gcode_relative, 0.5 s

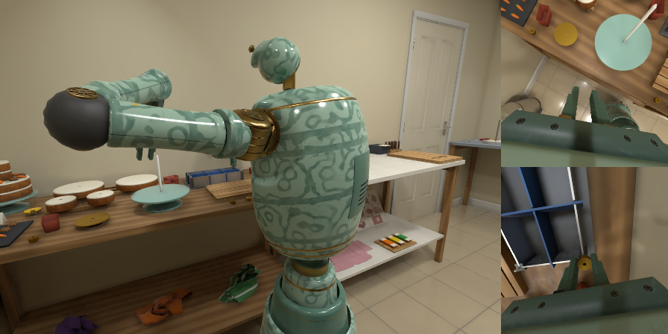R 646 -392 923, 1 1 -100, 91 -42 0, 24. L 411 305 1107, 40 0 -92, -24 -97 -10, 22. Base. Camera -253 689 1222, 57 -79 -22, -82 -57 -3

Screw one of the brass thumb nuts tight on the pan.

T1 G91 G1 X-0.2 Y-0.5 Z0.7 A0.0 B1.1 C-62.7 S0.0
